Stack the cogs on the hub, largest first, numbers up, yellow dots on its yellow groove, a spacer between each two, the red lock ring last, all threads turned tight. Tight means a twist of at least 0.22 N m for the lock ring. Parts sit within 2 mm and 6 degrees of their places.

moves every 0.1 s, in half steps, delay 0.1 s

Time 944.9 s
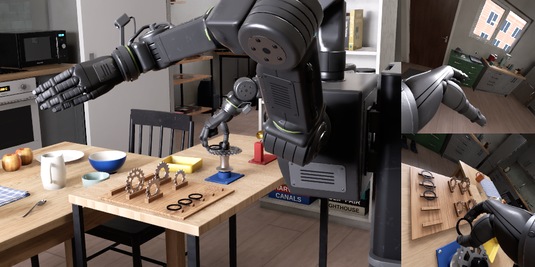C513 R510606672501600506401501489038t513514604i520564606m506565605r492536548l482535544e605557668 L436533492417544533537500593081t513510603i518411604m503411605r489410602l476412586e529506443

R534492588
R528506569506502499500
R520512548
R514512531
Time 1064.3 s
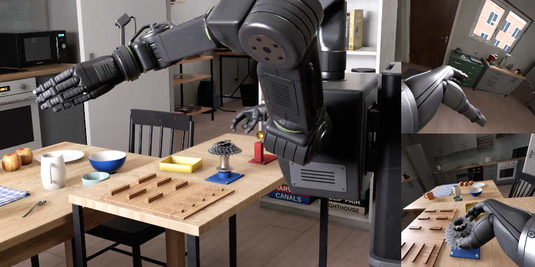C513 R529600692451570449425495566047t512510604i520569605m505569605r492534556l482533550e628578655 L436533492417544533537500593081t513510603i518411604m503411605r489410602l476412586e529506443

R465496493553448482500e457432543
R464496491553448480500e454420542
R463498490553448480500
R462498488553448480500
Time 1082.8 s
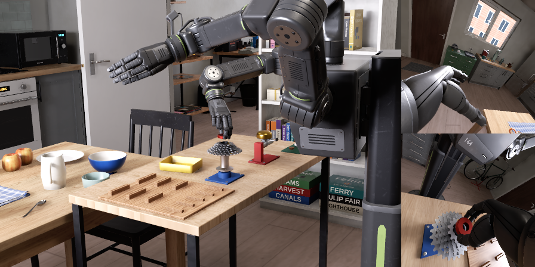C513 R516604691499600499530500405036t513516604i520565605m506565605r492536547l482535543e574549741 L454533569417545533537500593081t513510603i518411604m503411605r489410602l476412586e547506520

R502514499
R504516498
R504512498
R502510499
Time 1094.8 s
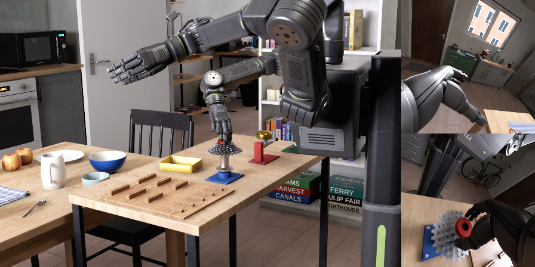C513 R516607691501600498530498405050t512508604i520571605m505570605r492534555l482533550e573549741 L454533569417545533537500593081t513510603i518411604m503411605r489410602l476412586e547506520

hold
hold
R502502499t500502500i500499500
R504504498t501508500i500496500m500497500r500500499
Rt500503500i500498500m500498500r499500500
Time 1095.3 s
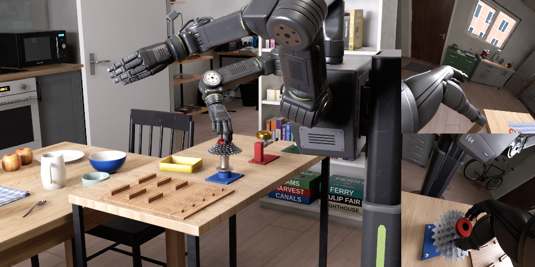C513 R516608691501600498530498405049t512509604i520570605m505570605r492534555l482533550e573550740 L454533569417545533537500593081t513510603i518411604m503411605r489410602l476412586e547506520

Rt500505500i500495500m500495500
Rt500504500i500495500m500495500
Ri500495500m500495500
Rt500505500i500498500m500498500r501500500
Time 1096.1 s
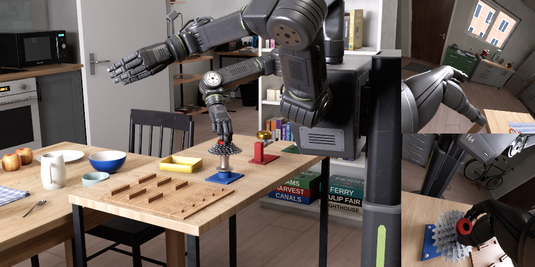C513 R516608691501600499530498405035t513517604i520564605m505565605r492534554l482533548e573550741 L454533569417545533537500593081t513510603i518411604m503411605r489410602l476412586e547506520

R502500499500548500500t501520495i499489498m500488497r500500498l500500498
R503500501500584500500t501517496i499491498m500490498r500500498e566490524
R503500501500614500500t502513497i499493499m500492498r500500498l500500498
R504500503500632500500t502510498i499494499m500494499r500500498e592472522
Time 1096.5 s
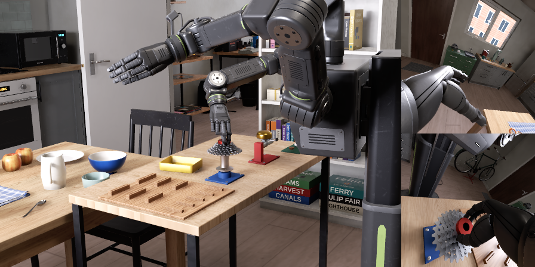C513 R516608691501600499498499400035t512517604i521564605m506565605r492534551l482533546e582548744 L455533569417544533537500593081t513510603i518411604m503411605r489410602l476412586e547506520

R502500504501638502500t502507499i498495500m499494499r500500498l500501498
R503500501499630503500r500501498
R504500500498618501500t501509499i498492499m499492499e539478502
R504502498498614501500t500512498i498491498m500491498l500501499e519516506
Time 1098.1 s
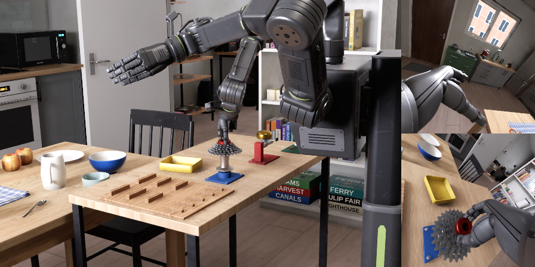C513 R516608691501600501504499600037t512515605i521564605m506564605r491536547l482535543e552513706 L454534568417545533537500593081t513510603i518411604m503411605r489410602l476412586e547506520

R503500501502542499500i500502500m500503500
R501500502500508500500t501499500i500503500m500503500
R501500502500472500500t502498500i500503500m500504500
R503498501500436500500t502494500i500505500m500505500r500500501l500500501
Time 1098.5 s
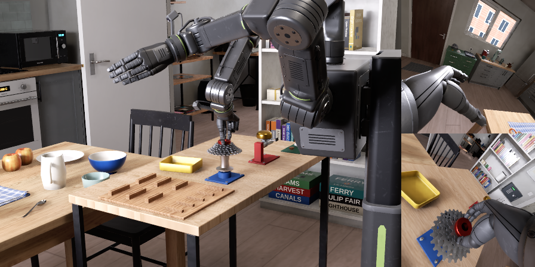C513 R516608691501600501529499596041t510513605i520566605m505567605r491536547l482535543e550513702 L454533569417544533537500593081t513510603i518411604m503411605r489410602l476412586e547506520

R503496501500402500500t502494500r500498505l500498504
R505496502500378500500r500499504l500499503
R505498502500364500500t500499500m500500501l501498504e563496575
R506498499498360501500m500499500r500498503l500500502e582536624
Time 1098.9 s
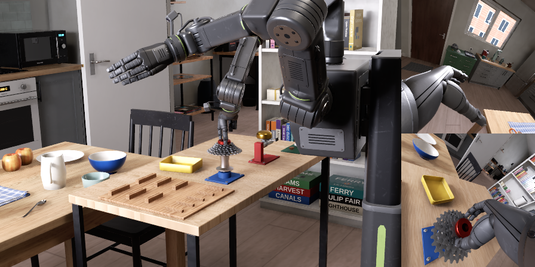C513 R516608691500600501480499598051t513507605i520570605m506571605r491534551l481534546e555510706 L454533568417545533537500593081t513510603i518411604m503411605r489410602l476412586e547506520

R504500500498360501500m500499500r500498503l500500502e606580662
R503500501499360503500e629614668
R502500504499362503500l500500501e642628645
R503498505499364503500r500501501e639622609
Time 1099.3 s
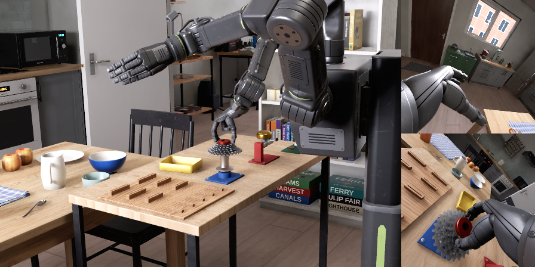C513 R517608690501600500414500551050t513507605i520571605m505570605r492533554l481534548e572519729 L454533569417545533537500593081t513510603i518411604m503411605r489410602l476412586e547506520

R503498505499370503500e613598572
R502498504497376504500r500501501l501500501
R497498504497386504500e535530516
R495498503497394504500e514542513
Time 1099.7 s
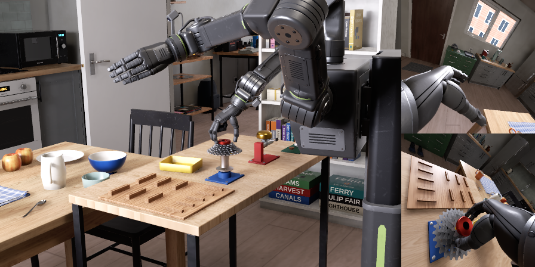C513 R517608691501600501403501474050t513507605i520571605m505570605r492533555l482534549e591536743 L455533569417544533537500593081t513510603i518411604m503411605r489410602l476412586e547506520

R495498503498396501500l500499501e495572516
R499498503498382501500
R503498501496370502500
R503496496496360502500
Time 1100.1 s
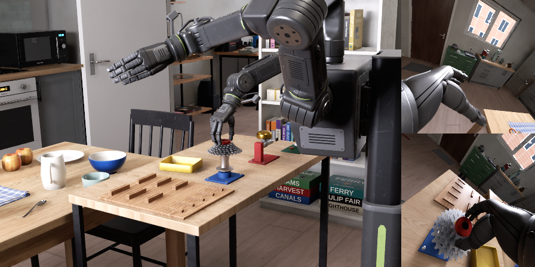C513 R516608692501600501446501416050t513507605i520571605m505570605r492534555l482533550e589547745 L455533569417545533537500593081t513510603i518411604m503411605r489410602l476412586e547506520

R502496495496368502500e408514475
R500496496498388501500
R501498497498420501500
R502498499500454500500
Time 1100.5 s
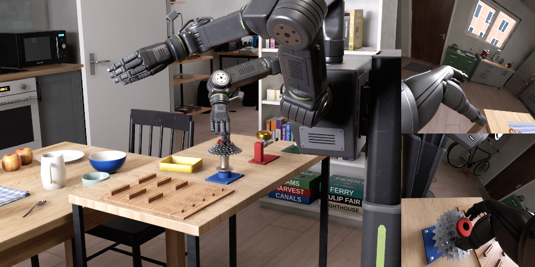C513 R516608691500600498517498402050t513507605i520571605m505570605r492534555l482533550e575550742 L454533569417545533537500593081t513510603i518411604m503411605r489410602l476412586e547506520

hold
R503500501
hold
hold
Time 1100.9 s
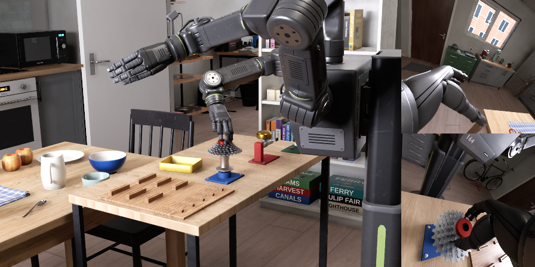C513 R516608691500600498531498405050t513507605i520571605m505570605r492534555l482533550e573550741 L455533569417544533537500593081t513510603i518411604m503411605r489410602l476412586e547506520

Ri499499500
R502502499t500507500i499496500m500497500l500500499
R502502499t500502500i500497500m500498500l501500500
Rt500504500i500495500m500495500
Rt500504500i500495500m500495500
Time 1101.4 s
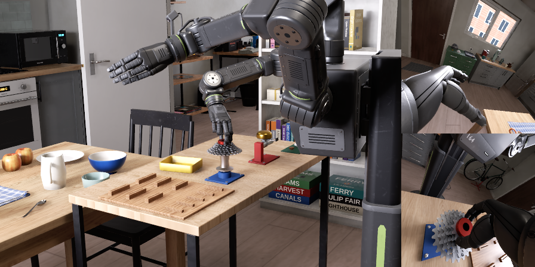C513 R516608691500600498530498405044t513511605i520567605m505568605r492534555l482533550e573550741 L454533569417545533537500593081t513510603i518411604m503411605r489410602l476412586e547506520

Ri500495500m500495500
Rt500504500i500500501m499500500
Rt501510498i499495499m500495498r500500499l500500499
Rt502521495i499489498m500490497r500500498l500500498
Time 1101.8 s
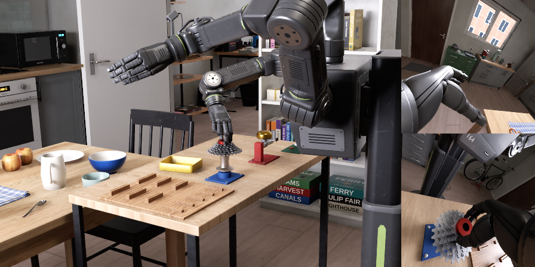C513 R516608691500600499530498405039t513514605i520565606m505566605r492534555l483533550e573550741 L454533569417544533537500593081t513510603i518411604m503411605r489410602l476412586e547506520

R503500501500504500500t502528492i499485497m500486496
R503500501500522500500t502523493i499487497r500500498l501500498e517494507
R503500501500548500500t501522494i498486497r500500498l501500498
R503500501500586500500t502519496i498488498m500488498r500500498
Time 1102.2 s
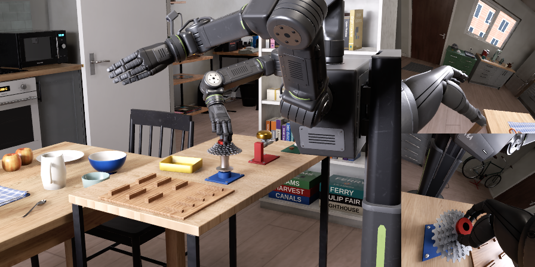C513 R516608691500600499520499402035t512517604i521564605m505564605r492534553l483533547e575549742 L454533569417544533537500593081t513510603i518411604m503411605r489410602l476412586e547506520

R503500501500614500500t502516497i498490498m500490498r500500498l500500498e585484526
R502500504500632500500t502513498i499492499m500492499r500500498l500500498
R502502504498638501500t502509499i499493499m499493499r500500498e581458513
R501502502498630501500t502507499i499494499m499494499r500500498l500500498
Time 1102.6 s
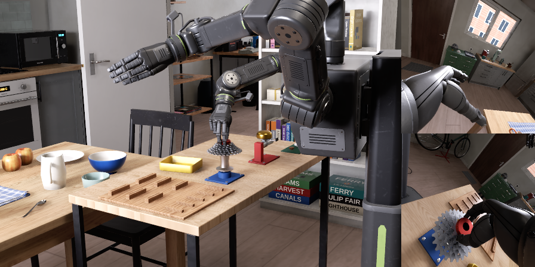C513 R516608691500600500459500409035t512517604i521564605m506565605r492533550l482533545e586547745 L455533568417544533537500593081t513510603i518411604m503411605r489410602l476412586e547506520

R503502501498620501500t501505499i499494499m499495499r500501498l500501499e536464500
R504502500498612501500t500505499i498495499m500495499
R503502501499614503500t500507499i498493499m500494499
R503500501499620503500t501511498i498492499m500492499r500501499l500501499
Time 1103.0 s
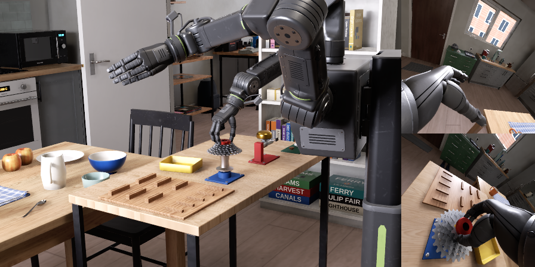C513 R517608691500600500409500457036t512516604i520564605m505565605r492534548l482534544e593541745 L454534568417545533537500593081t513510603i518411604m503411605r489410602l476412586e547506520

R501500502501630502500t502514497i499490498m500490498e430498486
R501500502501636502500e393482467
R501500502501640502500m500491498r499501499l500501499e363446435
R502500499503642501500i498491499e351400399
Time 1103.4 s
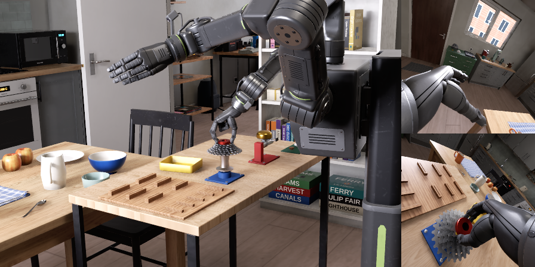C513 R516608690500600499409500541035t513516604i521563605m506564605r492535548l482535543e579539741 L454533569417545533537500593081t513510603i518411604m503411605r489410602l476412586e547506520

R503500501503642501500e359370361
R504500503504642500500e378376342
R504500503504642498500t503513498i498492499m499493499r500501500e405396337
R504500503504636498500t502509499i499495499m499495499e426426351
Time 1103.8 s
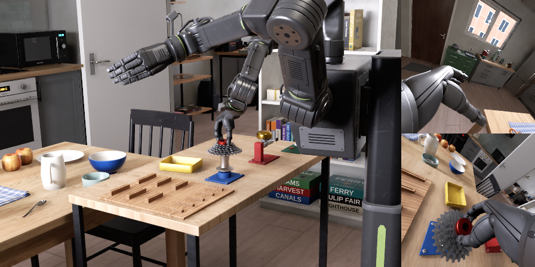C513 R516608690500600500470500595035t512515604i521563605m506564605r491536547l482535543e557518717 L454534568417544533537500593081t513510603i518411604m503411605r489410602l476412586e547506520

R503500501502616499500t500503500i500499500m500499500r501500500e449456387
R503500501502588499500t499500500i500501500m501501500r500499500e466478421
R503500501502552499500t500499500i500502500m501502500
R503500501502518499500t501498500i500502500m500502500
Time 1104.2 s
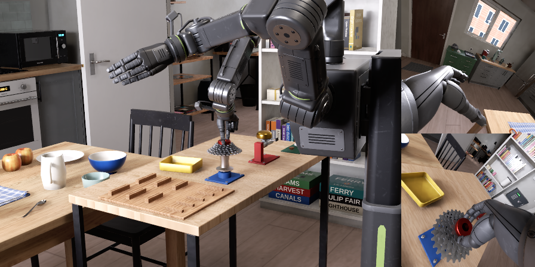C513 R516608691500600501524499597038t510514604i521564605m506565605r492536547l482535542e551512703 L454534569417545533537500593081t513510603i518411604m503411605r489410602l476412586e547506520

R503500501500480500500t502498500i500502500m500503500
R503498501500448500500t501495500i500505500m500505500r500500501l500500501
R504498503500412500500t501495500i499506500m500506500r500500503l500499503
R504496503500384500500i499504500m499504500r500499503l501498505
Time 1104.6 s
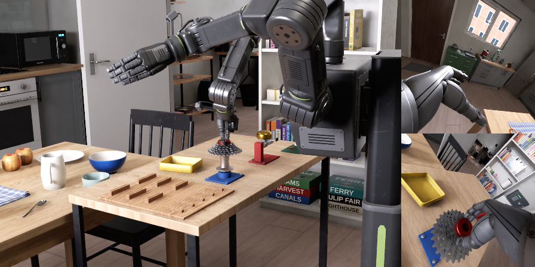C513 R516608691500600501512499599046t512510604i521568605m506569605r491535548l481535543e551511701 L454533569417545533537500593081t513510603i518411604m503411605r489410602l476412586e547506520

R504498500500366500500t501499500m499501500r500499506l500499503e561494574
R506498499498360501500r500499504l501498503e578534626
R504500500498360501500r500500504l501499502e600578664
R503500501498360501500r500500502l501499502e624610675
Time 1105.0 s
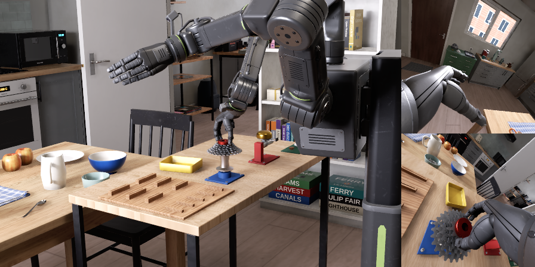C513 R516608690500600501430500572050t513508604i520571605m505571605r492534554l482533548e565513720 L454533568417544533537500593081t513510603i518411604m503411605r489410602l476412586e547506520

R502500504499362503500r500500502e640628655
R503498505499364503500l500500501e641626621
R505498504499368503500l500500501e620604580
R503498505499372503500
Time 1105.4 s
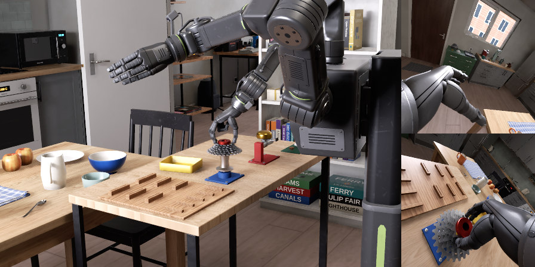C513 R517608691501600501400501498050t513508604i520571605m505571605r492534555l482532549e587533742 L455533569417544533537500593081t513510603i518411604m503411605r489410602l476412586e547506520

R500498504497382504500e545530517
R496498505497392504500e521540514
R495498503496398502500e502566517
R498498501498388501500
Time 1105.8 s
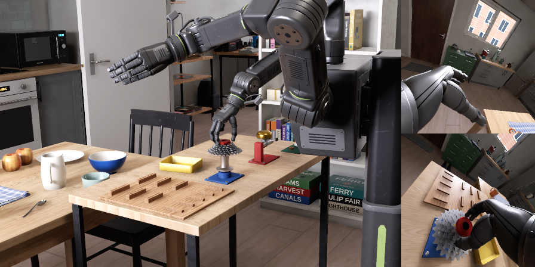C513 R517608691500600501418500442050t513508604i520571605m505571605r492534556l482532550e593537744 L454533569417545533537500593081t513510603i518411604m503411605r489410602l476412586e547506520

R500498500496374502500
R501498497496362502500
R500496496496362500500e408526478
R500496496496382502500e408506471
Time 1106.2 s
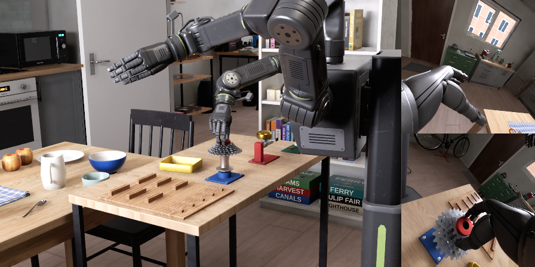C513 R516608691500600499489499401050t513508604i520571605m505571605r492534556l482532550e582549744 L455533569417545533537500593081t513510603i518411604m503411605r489410602l476412586e547506520

R501498497498408501500
R504498498500444500500
hold
hold
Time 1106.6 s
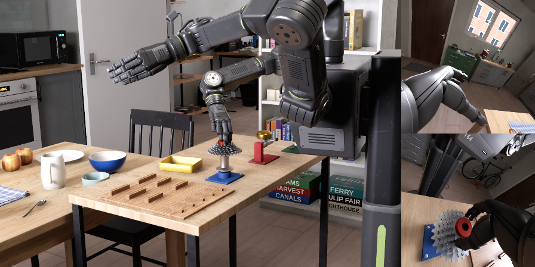C513 R516608691501600498529498404050t513508604i520571605m505571605r492534556l482532550e573549741 L454533569417545533537500593081t513510603i518411604m503411605r489410602l476412586e547506520

hold
hold
R500502500t500502500i500497500m500497500
R502504499t500506500
Rt500502500i500498500m500498500
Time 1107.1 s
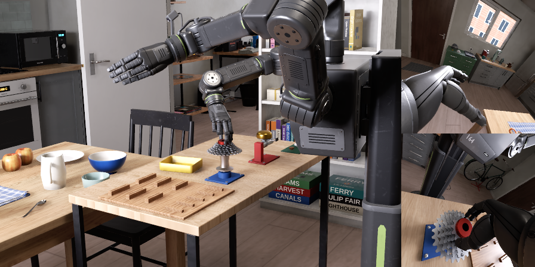C513 R516608691501600498531498405048t513509604i520569605m505570605r492534556l482532550e572549740 L454533569417545533537500593081t513510603i518411604m503411605r489410602l476412586e547506520

Rt500505500i500495500m500495500
Rt500504500i500495500
Ri500495500m500495500
Rt500506499
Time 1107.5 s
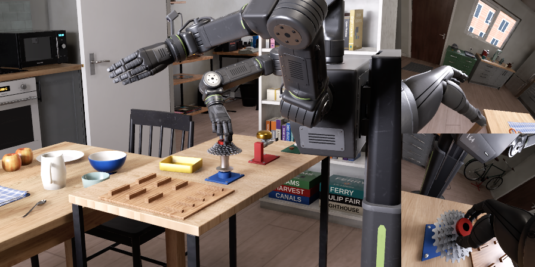C513 R516608691501600498531498405040t513513604i520565605m505566605r492534556l482532550e572549740 L454533569417544533537500593081t513510603i518411604m503411605r489410602l476412586e547506520

Rt501519496i499492498m500492497r500500498l500501498
Rt502529492i499487497m500487496l501500498
R503500501500504500500t502528492r500500497l501500498
R502498499500522500500t502528492i498486497m500486496l501500498
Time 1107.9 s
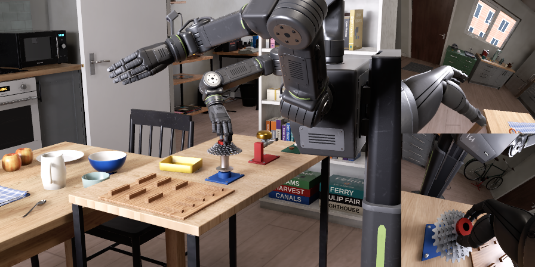C513 R516608691501600499530498405037t513514604i520564605m505565605r492534554l483533548e573549740 L454533569417545533537500593081t513510603i518411604m503411605r489410602l476412586e547506520

R503500501500548500500t502526493i498488498m500488497r500500498e537494515
R503500501500584500500t502522495i498489499m500489498r500500498l500500498
R504500503500614500500t504518496i499492499m500492498r500500498l500500498e585482526
R504500503500634500500t506513498i499493499m499493499r500500498
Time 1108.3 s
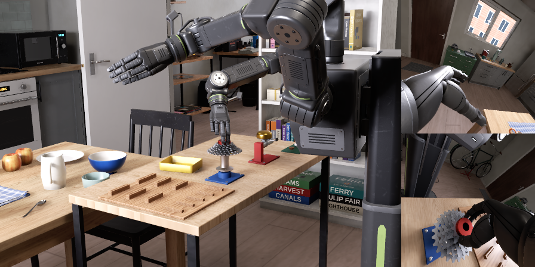C513 R516608691501600499498499400037t509515604i520564605m506565605r492534551l482533546e578548742 L454533569417544533537500593081t513510603i518411604m503411605r489410602l476412586e547506520

R504502503501638502500t507509499i499495499m499495499r500500498l500501498e577456510
R503502501499628503500t506505499i498496499m499496499r500500498
R504502500496616502500t504505499m500495499r500501498e539476502
R505502497498610501500t502509499i498492499m500493499l500501499e522516507
